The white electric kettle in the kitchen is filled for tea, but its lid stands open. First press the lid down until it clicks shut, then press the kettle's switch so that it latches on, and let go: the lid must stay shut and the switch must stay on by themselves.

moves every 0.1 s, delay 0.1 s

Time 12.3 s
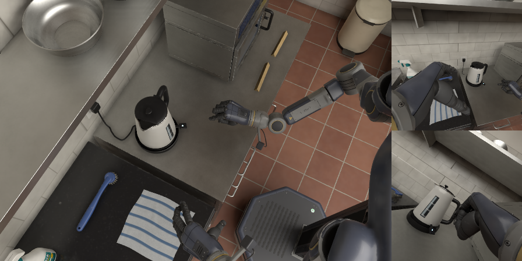C568 R512797380420557516444418512000t521544580i517548624m506543574r490540567l478539560e633760401 L501732281510575565592519464096t515512623i521394624m504394625r487393622l472396602e554767218

done
